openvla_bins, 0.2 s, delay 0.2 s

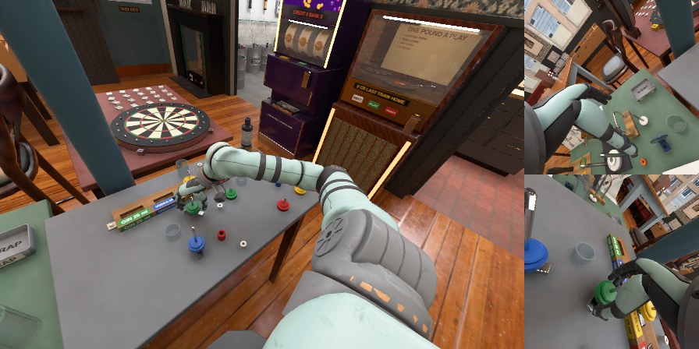R -206 96 575, -10 74 67, -99 -7 -7, 51, tips 12 8 104, 18 71 105, 3 71 105. L -504 112 138, -11 74 66, 79 47 -40, 81, tips 13 10 103, 18 -89 104, 3 -90 105. Base. Head -52 37. Camera 514, 11 -74 -67

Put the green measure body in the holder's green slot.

128 128 128 128 128 128 75 128 130 128 128 125 128 128 125 128 128 128 128 128 128 128 255 128 128 128 128 128 128 128 128 128 128 128 128 128 128
